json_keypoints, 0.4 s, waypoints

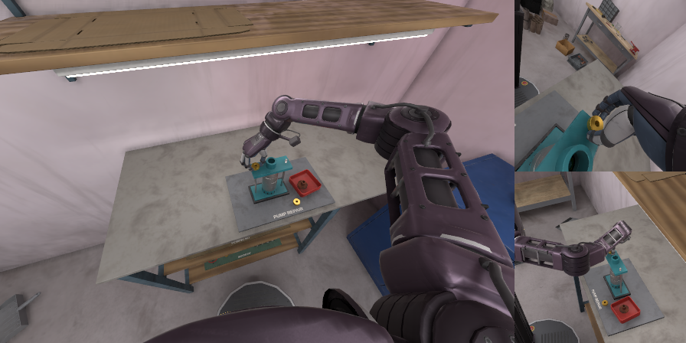R 491 -47 1093, 0 0 -100, -24 97 0, 23, tips 13 19 105, 20 53 106, 6 56 105, -8 33 55, -18 33 50. Base. Head -7 52. Camera 126 -11 1525, 62 -7 -78, -12 -99 0
{"arm": {"points": [490.8, -47.1, 1213.1, 496.4, -68.3, 1093.1, 486.0, -26.4, 1093.0], "thumb": [12.5, 18.8, 104.9], "index": [20.5, 53.0, 105.6], "middle": [5.6, 56.2, 105.1], "ring": [-8.1, 33.4, 55.1], "little": [-17.9, 32.6, 49.9]}, "base": [0.0, 0.0, 0.000], "head": [-0.122, 0.901]}

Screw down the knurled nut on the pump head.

{"arm": {"points": [491.0, -48.7, 1213.1, 485.8, -61.2, 1093.2, 496.1, -37.5, 1093.0], "thumb": [13.9, 32.0, 102.4], "index": [19.3, 49.1, 104.1], "middle": [5.1, 51.9, 104.1], "ring": [-8.1, 33.4, 52.1], "little": [-16.9, 32.6, 47.9]}, "base": [0.0, -0.2, 0.000], "head": [-0.115, 0.902]}
